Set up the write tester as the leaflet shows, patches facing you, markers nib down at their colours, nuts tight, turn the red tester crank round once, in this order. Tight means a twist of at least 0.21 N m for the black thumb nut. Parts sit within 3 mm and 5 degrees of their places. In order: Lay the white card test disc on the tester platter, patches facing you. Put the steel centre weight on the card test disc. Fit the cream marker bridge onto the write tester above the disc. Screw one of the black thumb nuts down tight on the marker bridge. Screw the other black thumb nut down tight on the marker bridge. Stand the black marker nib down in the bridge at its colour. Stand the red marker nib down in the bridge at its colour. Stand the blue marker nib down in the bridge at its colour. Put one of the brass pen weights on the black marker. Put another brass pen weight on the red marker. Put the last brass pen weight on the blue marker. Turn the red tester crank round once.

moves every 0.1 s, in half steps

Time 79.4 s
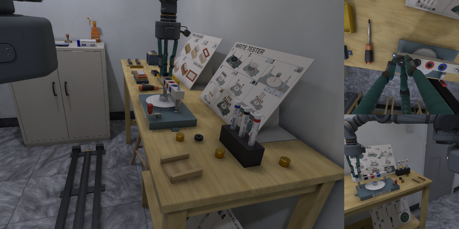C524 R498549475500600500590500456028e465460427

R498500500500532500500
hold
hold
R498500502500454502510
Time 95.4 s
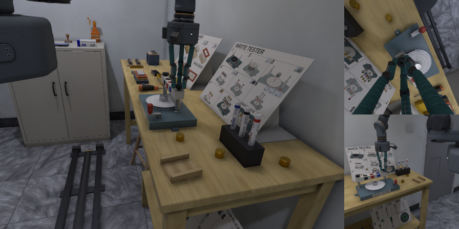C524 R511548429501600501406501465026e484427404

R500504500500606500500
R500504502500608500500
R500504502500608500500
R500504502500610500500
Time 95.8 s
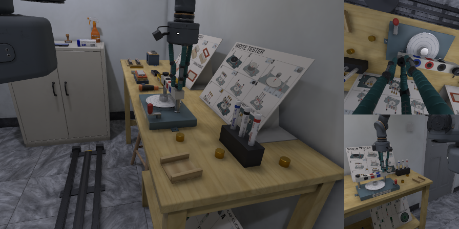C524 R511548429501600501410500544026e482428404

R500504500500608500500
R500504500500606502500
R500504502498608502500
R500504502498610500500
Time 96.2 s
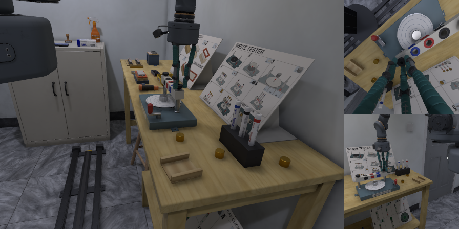C524 R511548429500600500470500595026e480429404

R500504502500608500500
R500504502500606500500
R500504502500608500500e488514500
R500504502500608500500
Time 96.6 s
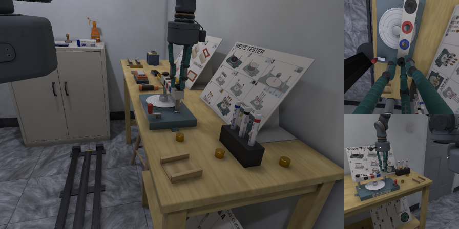C524 R511548429500600501548499587026e478431404

R500504502498608500500
R500504502498608500500
R500504502498608500500
R500504502498608500500
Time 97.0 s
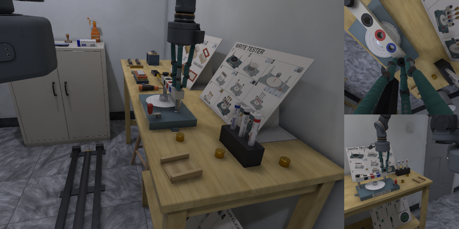C524 R511548429500600501597500524026e476433404

R500504502498608500500
R500504502498606500500
R500504502498608500500
R500504502498598500510
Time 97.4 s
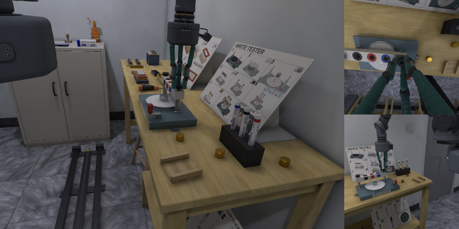C524 R511548429500600501585500448026e475434403

R500506502500546500500
R500508502500488500500
R500504498500436500500
R500500498500404500500
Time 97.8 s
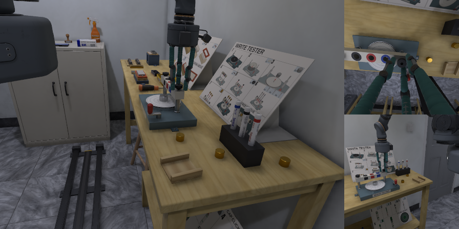C524 R511549429500600501594500465036e475435404

R500500500500392500500
R500500500500390500500
R500500500500390500500
R500500500502390500500
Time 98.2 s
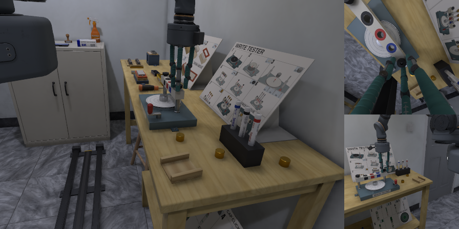C524 R511549429501600500588499547036e477433404

R500500500502390502500e506500499
R500500500500392500500
R500500500500390500500
R500500500500392500500
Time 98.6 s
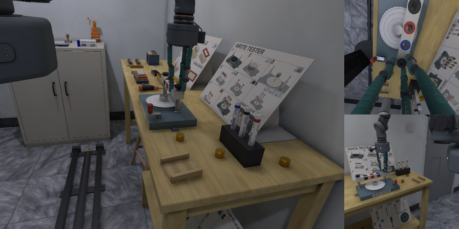C524 R511549429501600500524500597036e478432404

R500500500502392500500
R500500500502390502500
R500500500500390502500
R500500500500392500500
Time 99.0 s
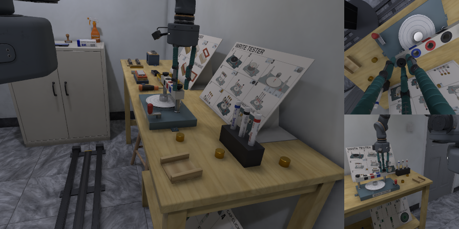C524 R511549429500600500444500583036e480430405

R500500500500390500500
R500500500502390500500
R500500500502390500500
R500500500500392500500
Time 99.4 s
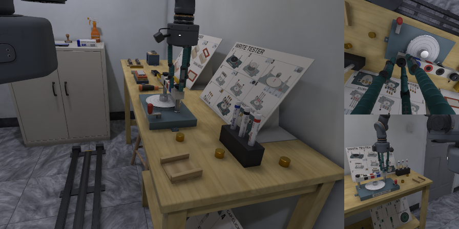C524 R511549429501600501401501514036e482429404

R500500500500392502500
R500500500500390502500
R500500498500390500500
R500500500502390500500
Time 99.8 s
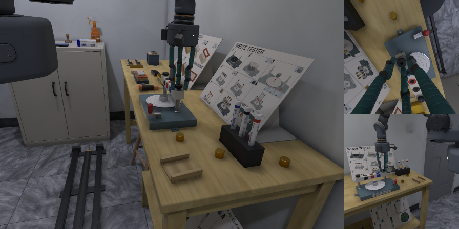C524 R511549429500600500423501436036e484428404

R500500500502390500500
R500502500500390500500
R500500500500392500500
R500500500500398500500
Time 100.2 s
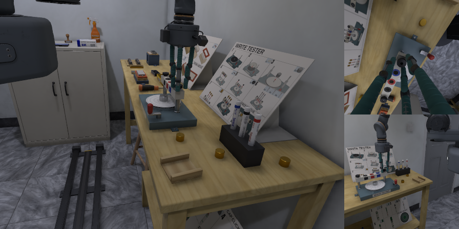C524 R511549429501600500495500400036e487427404

R500500500500436500500
R500500500500478500500
hold
hold
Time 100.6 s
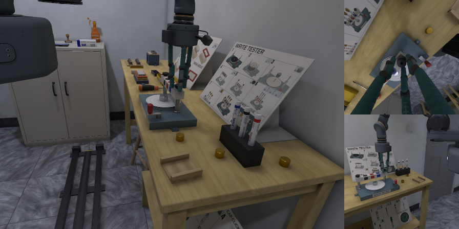C524 R511549429501600500514500401036e487427404

R500500500500546500488
R500500500500590500500
R500500500500602500500
R500500502500604500500e487506504
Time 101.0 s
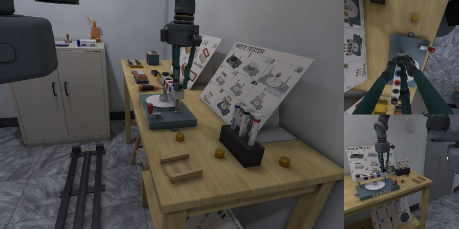C524 R511549429500600501453501412027e486427404

R500500500500604500500
R500500502500604500500
R500500500500606500495
R500500502500606500500
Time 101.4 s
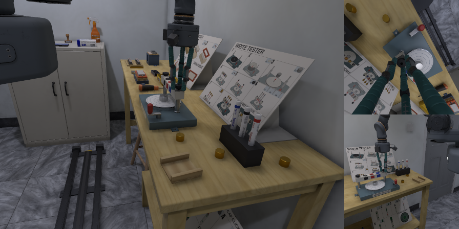C524 R511549429501600501404501472027e484428404

R500500502500604500500
R500500502500604500500
R500500502500604500500
R500500502500604500500
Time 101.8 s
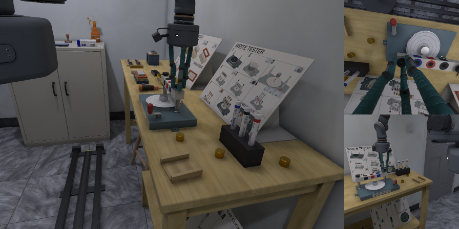C524 R511549429500600501413500549027e482429405

R500500502500604500500
R500500502500606500500
R500498502500604500500
R500498502500604500500e486510499
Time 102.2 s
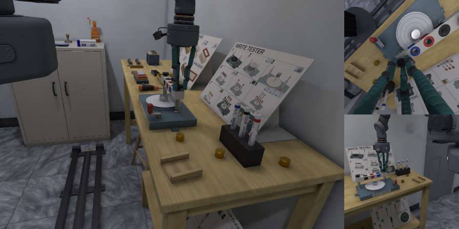C524 R511549429500600500475500597027e481430404

R500498502500604500500
R500498502500604500500
R500498502500604500500
R500498502498604500500
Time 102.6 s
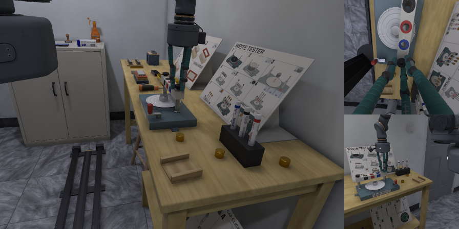C524 R511549429500600500560500580027e478432404

R500498502498606500500
R500498502500604500500
R500498502500604500500
R500498502500604500500
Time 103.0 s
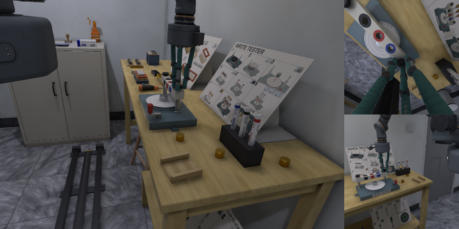C524 R511549429500600500597500522027e477434404

R500498502500604500500
R500498502498604500500
R500498502498604500500
R500498502498590500510
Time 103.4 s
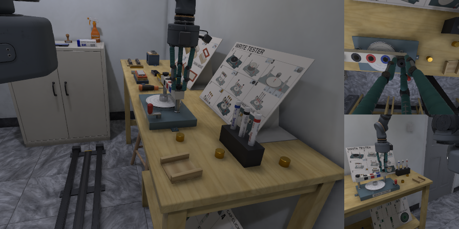C524 R511549429500600500585500447027e475435404

R500498502500514500509
R498498500500434500500
R500500498500396500500
R500502498502388500500e504498499
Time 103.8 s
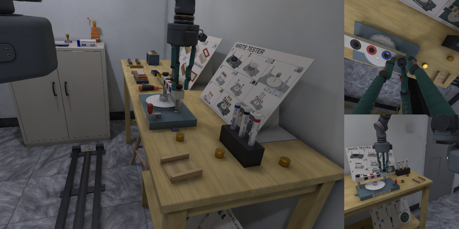C524 R511549429500600500600500492036e476434404

R500500500502390500500
R500500500500392500500
R500500500500392500500
R500500500500390500500
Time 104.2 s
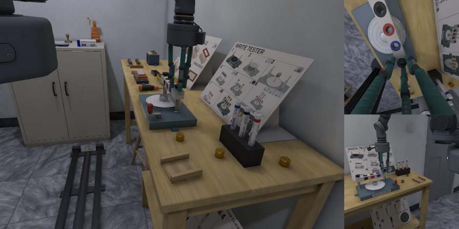C524 R511549429500600500572500569036e477433404

R500500500502390500500
R500500500502392502500
R500500500500390502500
R500500500500390500500
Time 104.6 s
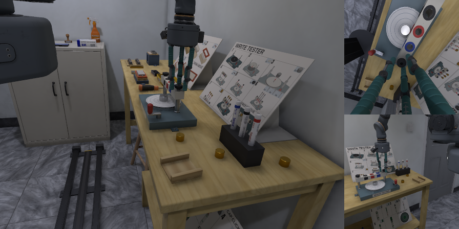C524 R511549429500600500498500600036e479431405

R500500500502392500500
R500500498502390500500
R502500500500390500500
R500500500500390500500
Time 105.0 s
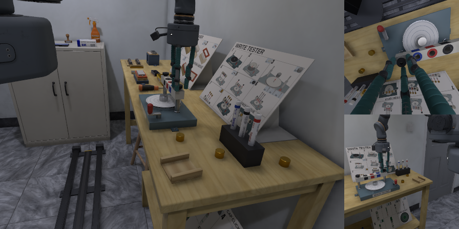C524 R511549429501600500424500565036e481430405

R498500500500390502500
R500500500500392502500
R500500500502392500500
R500500500502392500500
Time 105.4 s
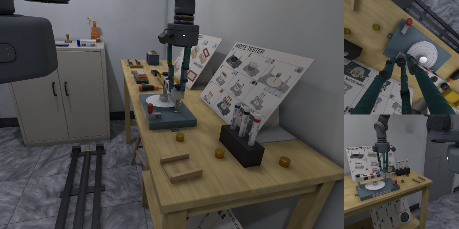C524 R511549429501600501401501487036e483428405

R500500500500390500500
R500500500500390500500
R500500500500390500500
R500500498500390502500
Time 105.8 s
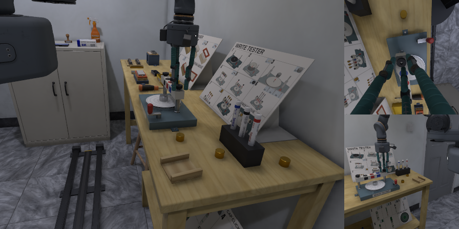C524 R511549429501600500443501418036e485427404

R500500500500390502500
R502500500502392500500
R500500500502392500500
R500500500500398500500
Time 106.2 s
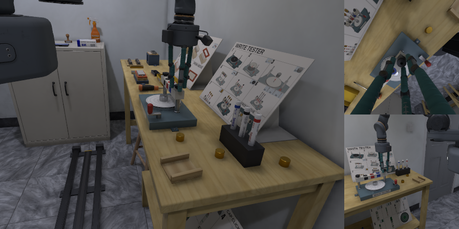C524 R511549429500600500522500403036e487427404

R500500500500438500500
R500500500500478500500e496500501
hold
hold
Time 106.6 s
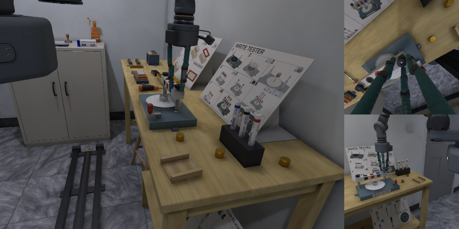C524 R510549429500600500541500409036e487427404

R500500500500548500487
R502500500500594500500
R500500500500610500500
R498500500500610500500
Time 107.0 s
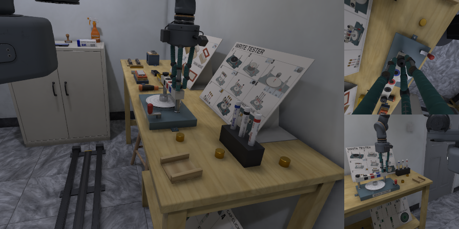C524 R511549429500600501475501403027e486427404

R500500500498610500500
R500500500498608500500
R500500500500610500495
R500500500500610500500
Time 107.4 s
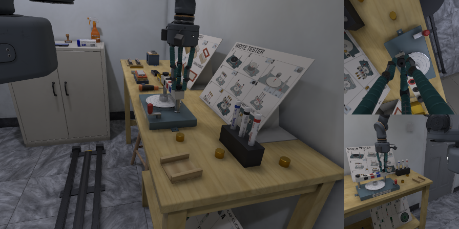C524 R511549429500600500411500454027e485428404

R500500502500610500500e486508501
R500500502500608500500
R500500502500608500500
R500500502500610500500
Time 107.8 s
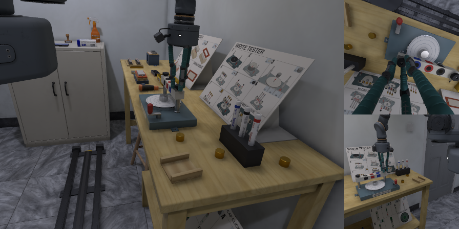C524 R511549429500600500406500535026e483429404

R500500502500610500500
R500498502498610500500
R500498502498608500500
R500498502500608500500
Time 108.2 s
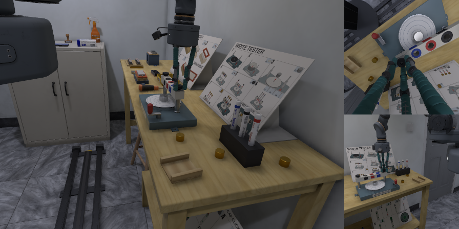C524 R511549429500600500463500593026e481430405

R500498502500610498500
R500498502500610498500
R500498502500608500500
R500498502500610500500
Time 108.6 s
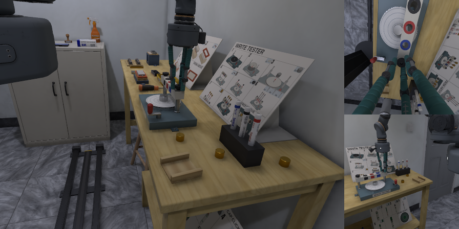C524 R511549429500600500544500590026e479432404

R500498502498610500500e484510499
R500498502498610500500
R500498502498608498500
R500498500500608498500
